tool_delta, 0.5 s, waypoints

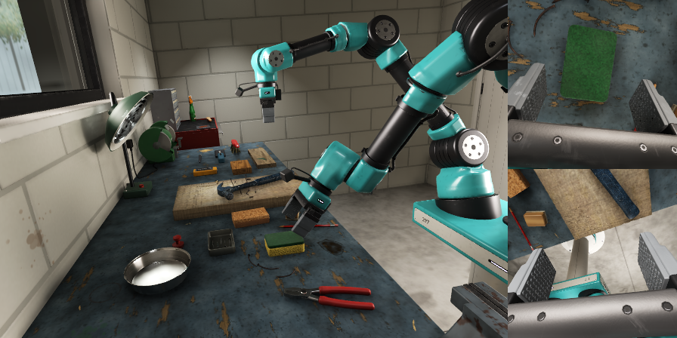R 42 142 1097, 0 100 0, 3 0 100, 94. L 79 367 726, -61 79 -8, -14 0 99, 94. Camera 441, -2 29 96, 100 8 0

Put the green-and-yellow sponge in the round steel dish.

R500500500 L491496532500500500500
